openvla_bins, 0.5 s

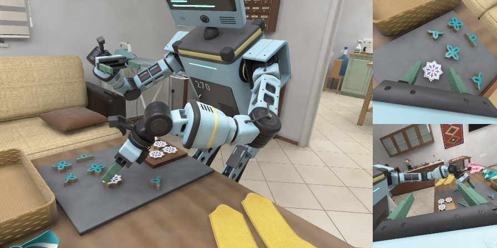R -232 -211 977, 70 35 -63, -71 26 -65, 110. L -208 130 729, -65 69 32, 9 -35 93, 65. Base. Camera 442, 6 -93 -35

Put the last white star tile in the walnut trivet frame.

128 128 128 128 128 128 255 126 136 130 128 130 129 150 128 128 128
